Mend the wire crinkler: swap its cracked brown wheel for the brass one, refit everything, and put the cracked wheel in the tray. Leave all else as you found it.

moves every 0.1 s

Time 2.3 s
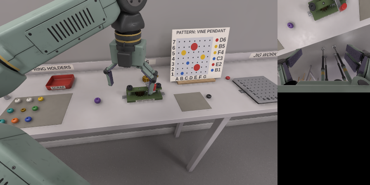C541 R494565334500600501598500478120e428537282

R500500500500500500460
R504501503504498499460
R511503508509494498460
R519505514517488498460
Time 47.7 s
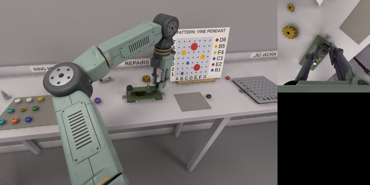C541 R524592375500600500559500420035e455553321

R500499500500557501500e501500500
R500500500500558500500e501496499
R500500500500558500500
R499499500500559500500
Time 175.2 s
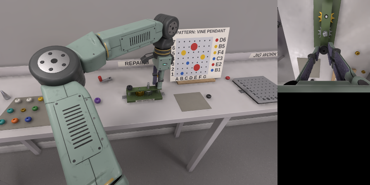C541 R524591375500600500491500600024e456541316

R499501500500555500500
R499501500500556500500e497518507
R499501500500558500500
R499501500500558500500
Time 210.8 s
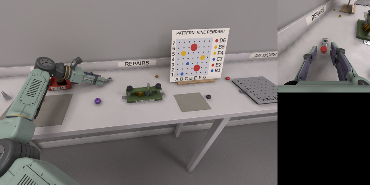C541 R447602400573552544552499414042e419587286

R500500500500500500460
R500500500500500500460
R500500501500500500460
hold
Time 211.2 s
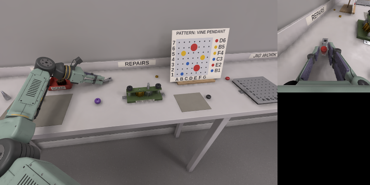C541 R447602400573552544552499414022e419587286

R500500500
hold
hold
hold
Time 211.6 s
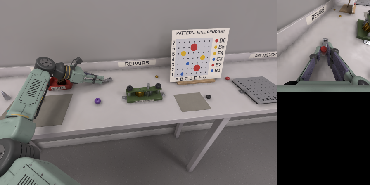C541 R447602400573553544552499414017e419587286

hold
hold
hold
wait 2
Re502511503
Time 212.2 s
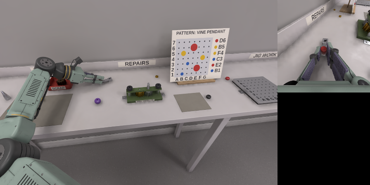C541 R447602400573553544552499414016e419587286

Re504518504
Re506522506
R501498500e506517507
R501489500500499500500e503506505
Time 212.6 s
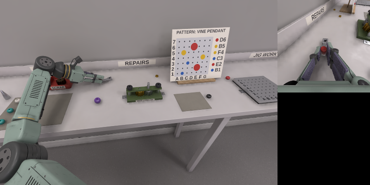C541 R447601400573553543552499414016e421593288

R504478498500497500500e498496498
R516473492500490501500e490498480
R530475484499482502500e484502462
R540481478499476502500e481496452
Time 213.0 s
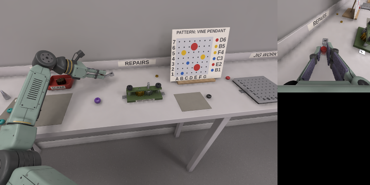C541 R451593398567554550560499420016e417593281

R545486475499473501500e484488456
R547489475499473500500e488481465
R546489475498474500500e493472481
R547490474497473500500
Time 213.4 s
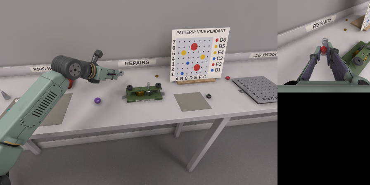C541 R472587387538557573589500453016e412585266

R547490474497473500500e502461511
R548488474498472500500e510458530
R546488475498472500500
R546489475497471500500
